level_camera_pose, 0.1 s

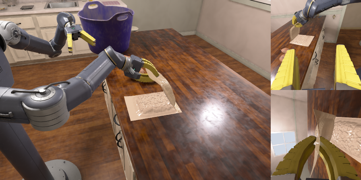R 105 454 697, 88 46 16, -45 89 -8, 0. L -285 403 900, 54 39 -74, -82 4 -58, 110. Camera 1578, 1 62 79, 100 -1 0
R526614424588546516455589492000 L429601475554539426418504442110

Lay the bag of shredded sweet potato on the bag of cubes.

R517624422 L429601475554540426419504442110
